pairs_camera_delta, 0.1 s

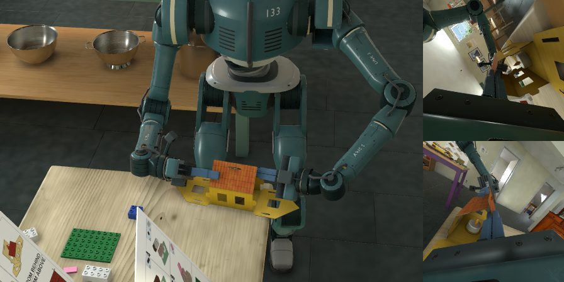R 10 90 1689, 95 15 -26, -25 -10 -96, 0. L 113 82 1693, -92 -15 37, -18 98 -6, 0. Camera 1967, -3 -78 -62

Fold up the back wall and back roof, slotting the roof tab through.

R: position x=+1 y=+3 z=+3 rotation rx=-1.6 ry=+0.1 rz=+0.9 grip=-1 | L: position x=-1 y=+0 z=+0 rotation rx=+0.1 ry=-0.3 rz=+0.4 grip=-1
